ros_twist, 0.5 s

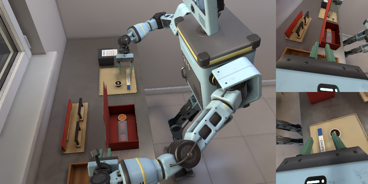R 401 -289 891, 9 70 -71, 99 -13 0, 62. L 579 319 1008, -9 -86 -50, -100 10 1, 22. Base. Camera 530 771 1841, -13 -67 -73, -98 20 0

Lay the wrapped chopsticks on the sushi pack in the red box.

right_twist: {linear: {x: -0.035, y: -0.138, z: -0.047}, angular: {x: 0.18, y: -0.02, z: -0.01}}
right_gripper: {position: 0.062}
left_twist: {linear: {x: 0.000, y: 0.000, z: 0.000}, angular: {x: 0.00, y: 0.00, z: 0.00}}
left_gripper: {position: 0.022}
cmd_vel: {linear: {x: 0.000, y: 0.000}, angular: {z: 0.000}}
